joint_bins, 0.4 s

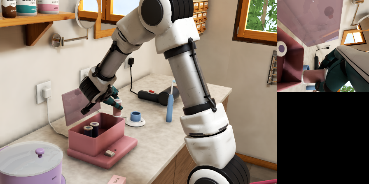R joints 52 21 -8 121 85 -53 -93, 385 -653 173, -71 -26 -65, 14 -96 23, 24, tips 15 24 124, 24 64 125, 6 62 125, -10 42 56. Camera 680 479 624, -30 -90 -32, -95 29 6

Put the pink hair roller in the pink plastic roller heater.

121 135 132 116 140 121 121 24 128 128 128 128 128 128 128 128 128 128 128 128
